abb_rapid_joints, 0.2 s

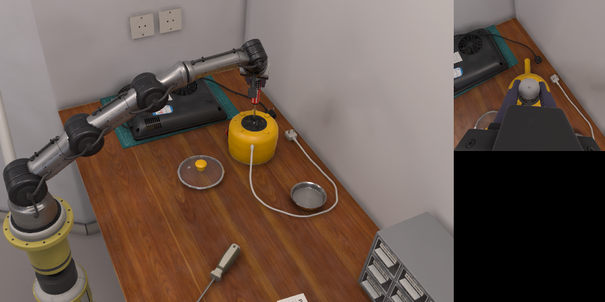R joints -2 59 -1 30 30 70 -56, 702 138 1032, 34 49 -80, 80 -59 -2, 33. Camera 56 -957 1934, 33 65 -69, 90 -42 3
MoveAbsJ [-2.0,59.3,-1.2,30.2,30.3,70.3,-56.2], vmax, fine, tool0;
g_MoveTo 32.6;

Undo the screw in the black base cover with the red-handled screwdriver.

MoveAbsJ [-2.0,60.6,-2.3,28.3,29.7,72.3,-55.9], vmax, fine, tool0;
g_MoveTo 0.0;
